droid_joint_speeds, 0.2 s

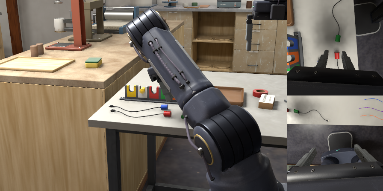R joints -58 33 -12 66 -7 97 47, 370 73 285, 0 0 -100, 0 -100 0, 110. L joints 30 44 22 56 -16 89 -115, 545 359 75, -11 -36 -93, -96 26 1, 38. Torso joints 449. Camera -655 262 476, 94 15 -31, 15 -99 -1

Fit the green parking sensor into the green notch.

[0.00, 0.00, 0.00, 0.00, 0.00, 0.00, 0.00, 0.00, 0.06, 0.05, 0.07, 0.30, 0.00, -0.17, -0.24, 0.66, 0.000]
